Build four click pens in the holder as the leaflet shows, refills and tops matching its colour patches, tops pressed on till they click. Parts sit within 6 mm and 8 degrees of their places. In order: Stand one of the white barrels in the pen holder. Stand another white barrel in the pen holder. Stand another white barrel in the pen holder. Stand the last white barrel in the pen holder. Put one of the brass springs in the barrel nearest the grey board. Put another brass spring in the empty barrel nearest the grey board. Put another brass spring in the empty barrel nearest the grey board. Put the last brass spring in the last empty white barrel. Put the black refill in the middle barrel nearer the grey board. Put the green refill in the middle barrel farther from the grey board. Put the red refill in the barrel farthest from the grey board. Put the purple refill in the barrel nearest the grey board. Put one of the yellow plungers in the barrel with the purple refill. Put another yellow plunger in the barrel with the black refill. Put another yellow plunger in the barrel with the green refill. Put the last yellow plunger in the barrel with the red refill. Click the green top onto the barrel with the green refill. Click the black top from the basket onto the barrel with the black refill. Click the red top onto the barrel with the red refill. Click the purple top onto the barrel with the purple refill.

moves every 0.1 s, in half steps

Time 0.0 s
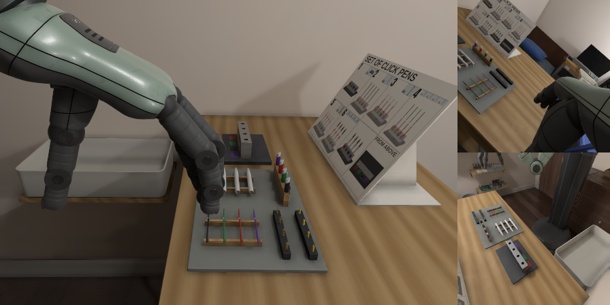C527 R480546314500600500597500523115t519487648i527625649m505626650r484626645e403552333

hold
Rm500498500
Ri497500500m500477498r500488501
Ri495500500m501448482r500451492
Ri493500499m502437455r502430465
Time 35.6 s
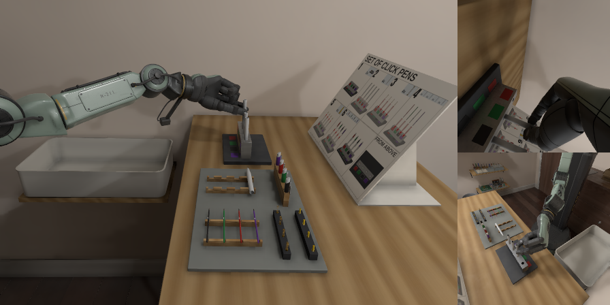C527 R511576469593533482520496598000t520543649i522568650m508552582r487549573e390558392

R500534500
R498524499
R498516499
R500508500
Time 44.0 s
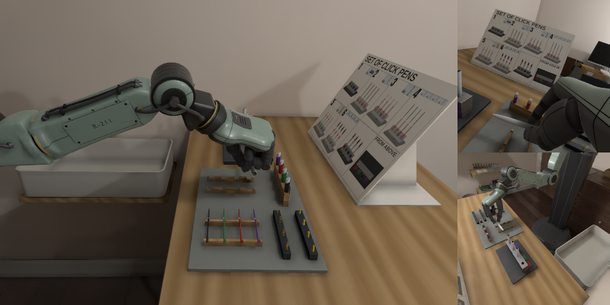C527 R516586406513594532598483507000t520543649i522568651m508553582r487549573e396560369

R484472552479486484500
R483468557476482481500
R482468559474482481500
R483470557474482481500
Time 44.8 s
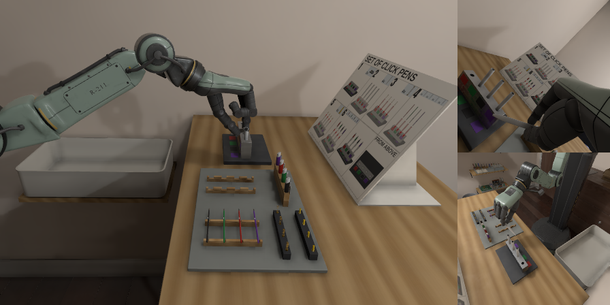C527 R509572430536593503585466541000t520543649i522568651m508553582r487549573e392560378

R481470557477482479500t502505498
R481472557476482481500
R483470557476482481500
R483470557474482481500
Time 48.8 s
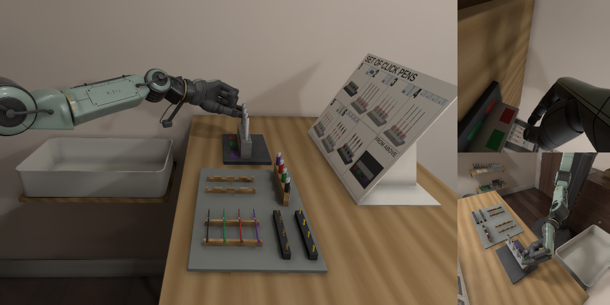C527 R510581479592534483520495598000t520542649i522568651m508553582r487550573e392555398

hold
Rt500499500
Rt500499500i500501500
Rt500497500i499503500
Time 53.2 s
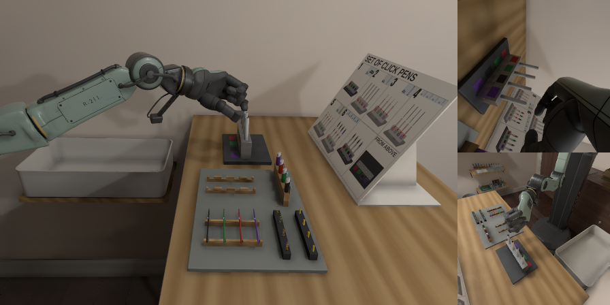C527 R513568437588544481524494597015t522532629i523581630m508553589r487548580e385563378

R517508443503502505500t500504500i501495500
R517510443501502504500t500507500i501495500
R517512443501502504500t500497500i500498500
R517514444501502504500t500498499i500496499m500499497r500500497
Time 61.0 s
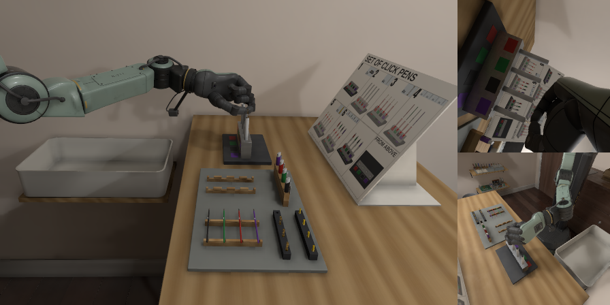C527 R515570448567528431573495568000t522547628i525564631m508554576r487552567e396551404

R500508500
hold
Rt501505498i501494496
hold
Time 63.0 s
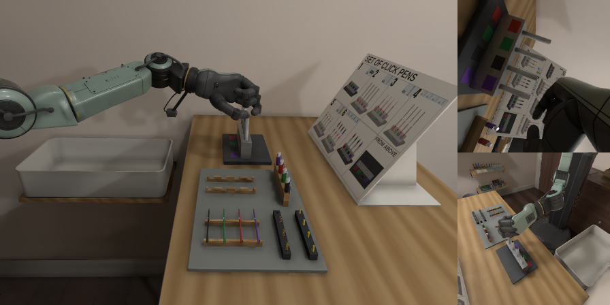C527 R518569434569534436570496572003t522540628i524573631m508552589r487549580e393556393

R521520392510490511500
R521520392510490511500
R520520394510488509500
R520522396510488509500
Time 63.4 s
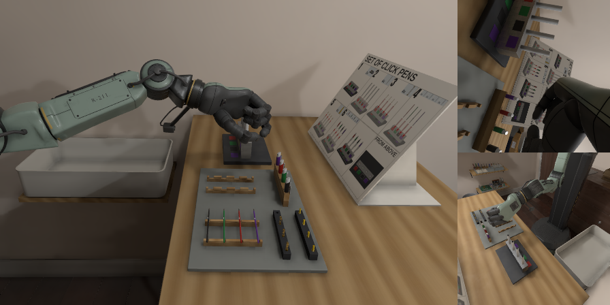C527 R522574411571544445563495577003t522540628i524573631m508552589r487549580e389561379

R519522397510490511500
R519524399510490511500
R520524404510490509500
R518526403510490509500
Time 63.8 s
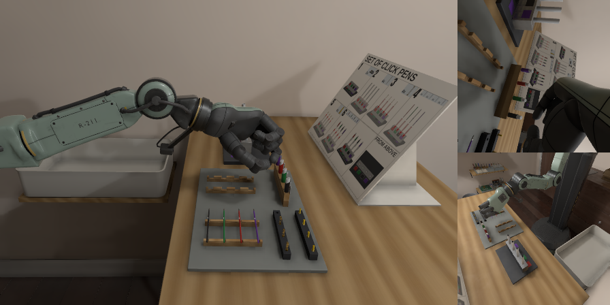C527 R526579389571553454557494582003t522540628i524573631m508552589r487549580e388563370

R517528405508490510500
R515530421506492508500
R511532445505494505500
R505522472503498503500
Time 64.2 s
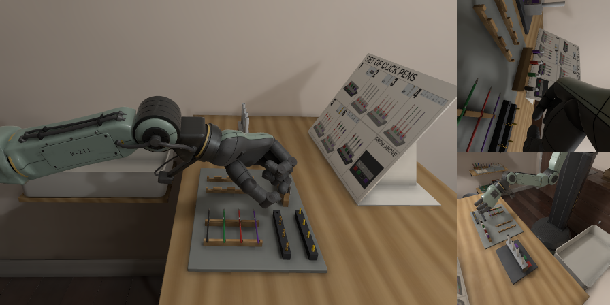C527 R529586372571559462552493585003t522540628i524573631m508552589r487549580e390562364

R502508492
hold
hold
R500516500
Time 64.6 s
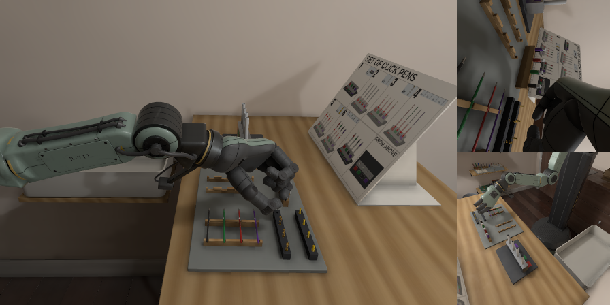C527 R530587371571560462552492585003t522540628i524573631m508552589r487549580e391562363

R500532500500498500500
R500536500
R500528500
R498526499
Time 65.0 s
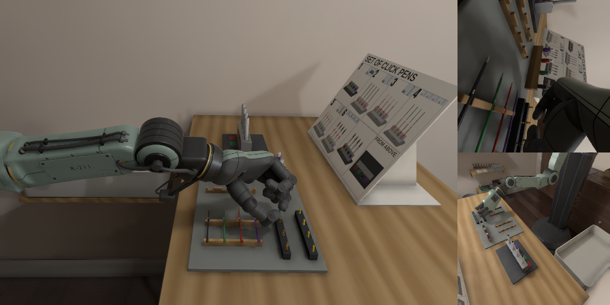C527 R530594371571560463551492585003t522540628i524573631m508552589r487549580e390562363

R498522499
R500512500
hold
hold
hold
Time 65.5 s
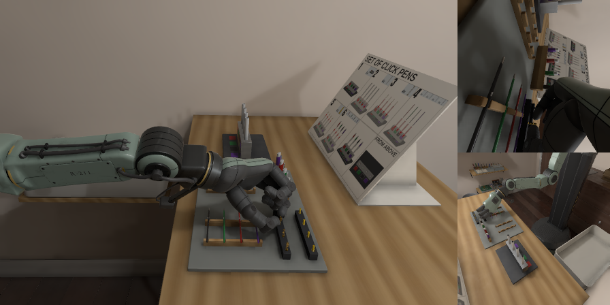C527 R530597371571560463551492585003t522540628i524573631m508552589r487549580e390562363

Rt500503500i500496500
Rt500505500i500495500
Ri500495500
Rt500503500i501495500
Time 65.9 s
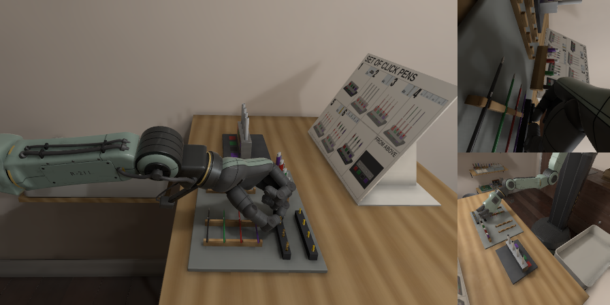C527 R530597371571560463551492585000t522544628i524568631m508552589r487549580e390562363

Rt500503500i501495500
Rt500503500i500495500
Rt500504500
Rt500501500i500499499
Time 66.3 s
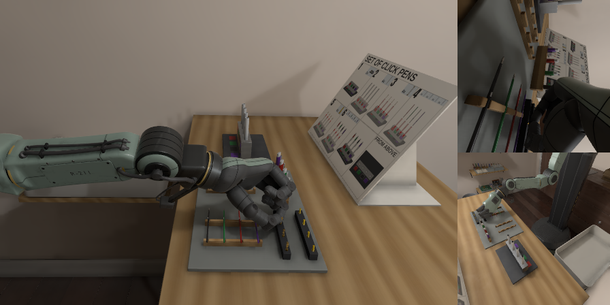C527 R530597371571560463551492585000t522547629i525564632m508552589r487549580e390562363

R500496500t501501499i501497498r500500499
R500486500t501503497i501495496m500500497r500500497
R500476500t501505497i501493496m500500496r500500496
R500466500m500500496
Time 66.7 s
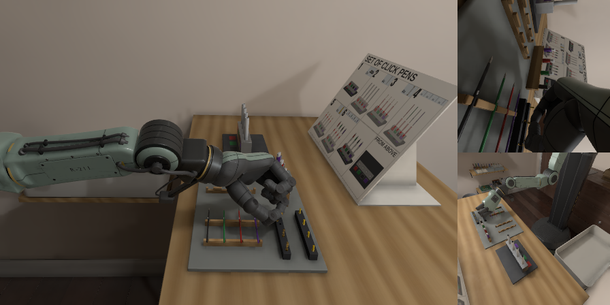C527 R530593371571560463551492585000t522546628i525563631m508552586r487549576e390562363

R500460500m500500496r500500497
R500458500i501495497m500500496r500500497
R500470500m500500496r500500497
R500486500m500500496r500501497
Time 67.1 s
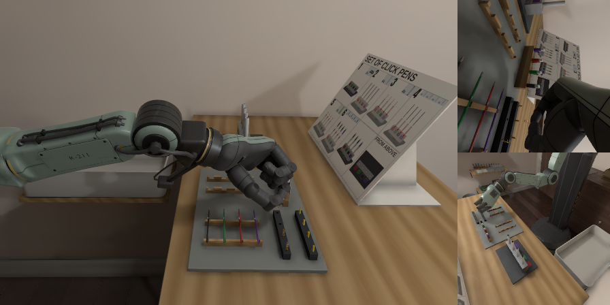C527 R529586371571560463551492585000t522546629i525563631m508552581r487549573e391562363

hold
Rm500500496r500501497
hold
R498494516499500498500t501506497m500501498r500501497
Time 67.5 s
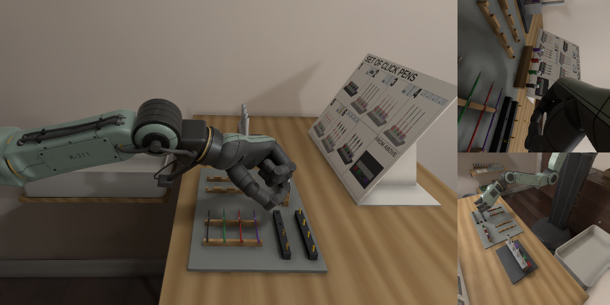C527 R529586371571560463551492585000t522546629i525563631m508553577r487550569e391562363

R493484544497498495500
R486474569496496493500
R483466587494496490500
R482464597492496490500
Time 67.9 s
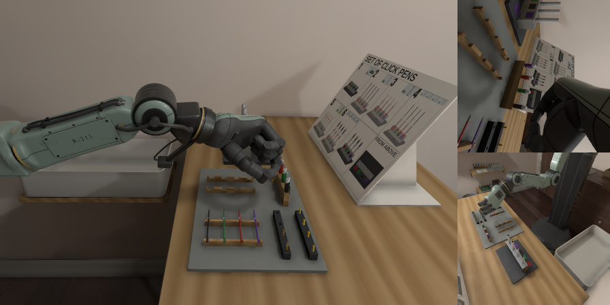C527 R527579387575554462549492587000t522546629i525563631m508553576r487551568e388563367

R482462599492496490500
R482462597495496488500
R482464597495494488500
R482466599493494488500
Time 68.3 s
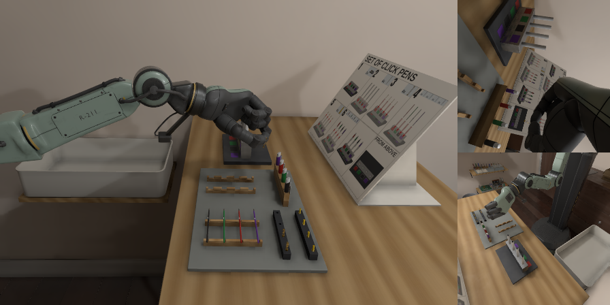C527 R523571409581545463545493589000t522546629i525563631m508553576r487551568e387563373

R482468599493496488500
R481474601494494490500
R481476601494494490500
R481482603495494488500
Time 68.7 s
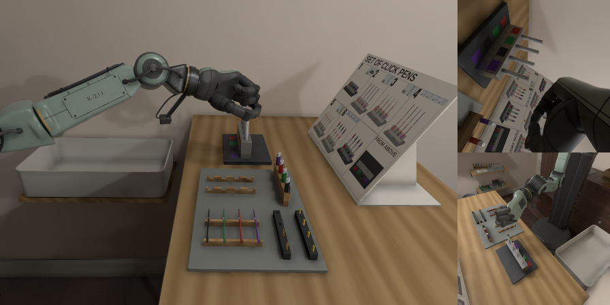C527 R520564431585537463542494591000t522546629i525563631m508553576r487551568e388561380

R480490604493496488500
R481496601492496490500
R483506595494494490500
R486516577496494493500
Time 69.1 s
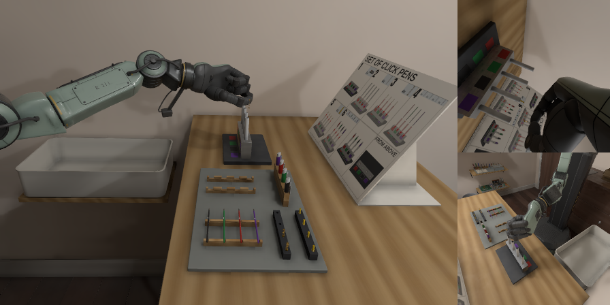C527 R516564453589528464539495592000t522546629i525563631m508553576r487551568e389559389

R490528553497496495500
R494526529
hold
hold
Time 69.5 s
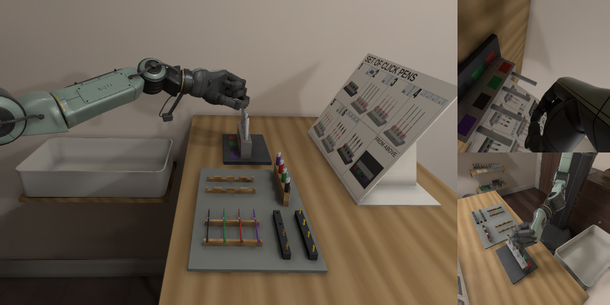C527 R515568458590526465538495593000t522546629i525563631m508553576r487551568e390558392

R501500498
hold
R500504500
R501510498
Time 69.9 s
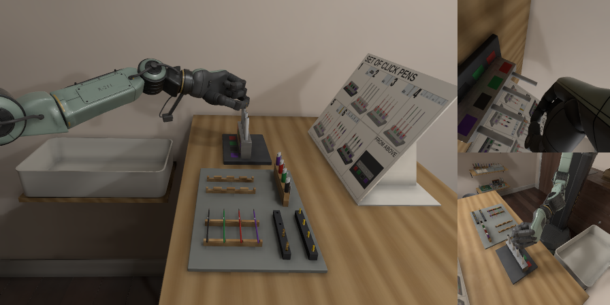C527 R515569458590526465537495593000t522546629i525563631m508553576r487551568e390558392

R501514498502498501500
R500512500
R500510500
hold
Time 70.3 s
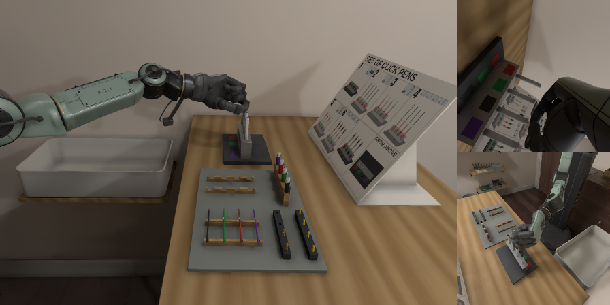C527 R515571458590527466537495593000t522546629i525563631m508553576r487551568e389558392

hold
hold
Rt500503498i500498499
Rt500501500i500499500
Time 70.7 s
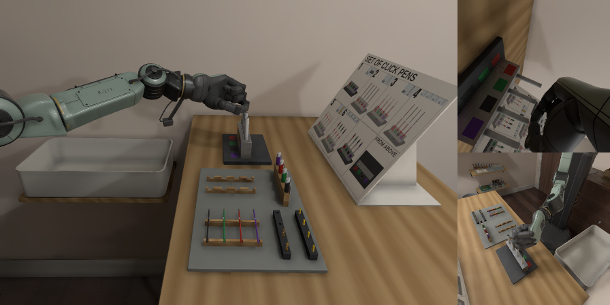C527 R515571458590527466537495593000t522546629i525563631m508553576r487551568e389558391

Rt500499500i500501500
hold
Rt500498500i500502500
Rt500496500i499506500m500499505r500499505
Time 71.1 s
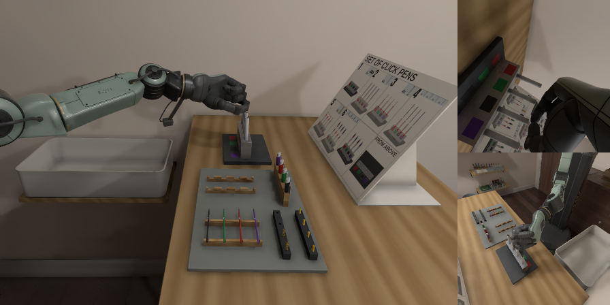C527 R515571458590527466537495593000t522545629i525565631m508553577r487551568e389558391

Rt500493500i499508500m500498508r500499506
Rt500496500m500499509r500499506
Rm499500507r500499506
Rm499501505r500499505
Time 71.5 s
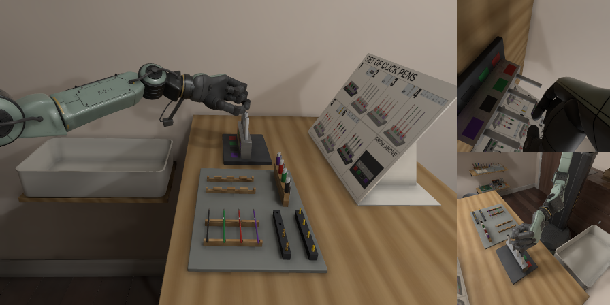C527 R515571458590527466537495593003t522540629i524572631m508552587r487549577e389558391

R502488494499500502500r500499504
R502470484
R507466458503502505500m500500501
R512482423504504507500
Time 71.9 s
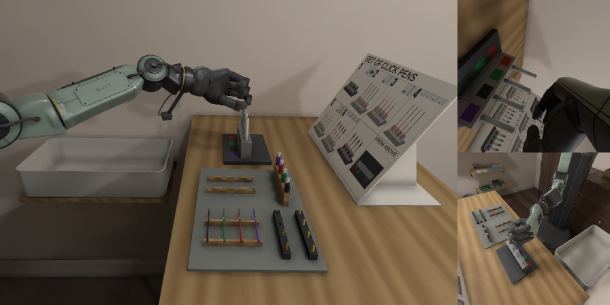C527 R516566452589530466538495593003t522540629i524572631m508552589r487548579e389559390

R518494401506504508500
R518502393506506510500
R518504395506506510500
R517508399506506510500
